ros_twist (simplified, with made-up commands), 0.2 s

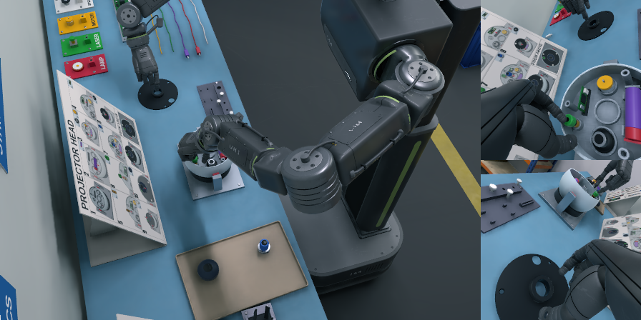R 553 -296 52, 0 0 -100, -9 100 0, 31, tips 12 9 104, 12 69 105, 5 36 62, -8 34 56, -18 33 50. L 497 44 110, -6 6 -100, -71 70 8, 10, tips 13 -24 105, 13 -56 106, 5 -36 60, -8 -33 53, -18 -33 48. Base. Camera 598 774 1202, -15 -53 -83, -96 28 0

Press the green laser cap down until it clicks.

right_twist: {linear: {x: 0.000, y: 0.000, z: 0.000}, angular: {x: 0.00, y: 0.00, z: 0.00}}
right_gripper: {position: 0.031}
right_thumb: {thumb_x: 0.000, thumb_y: 0.000, thumb_z: 0.000}
right_index: {index_x: 0.000, index_y: 0.000, index_z: 0.000}
right_middle: {middle_x: 0.000, middle_y: 0.000, middle_z: 0.000}
right_ring: {ring_x: 0.000, ring_y: 0.000, ring_z: 0.000}
right_little: {little_x: 0.000, little_y: 0.000, little_z: 0.000}
left_twist: {linear: {x: -0.001, y: -0.001, z: -0.027}, angular: {x: 0.00, y: 0.00, z: 0.00}}
left_gripper: {position: 0.009}
left_thumb: {thumb_x: 0.000, thumb_y: 0.000, thumb_z: 0.000}
left_index: {index_x: 0.003, index_y: 0.005, index_z: 0.000}
left_middle: {middle_x: 0.000, middle_y: -0.001, middle_z: 0.005}
left_ring: {ring_x: 0.000, ring_y: -0.001, ring_z: 0.007}
left_little: {little_x: 0.000, little_y: 0.000, little_z: 0.000}
cmd_vel: {linear: {x: 0.000, y: 0.000}, angular: {z: 0.00}}
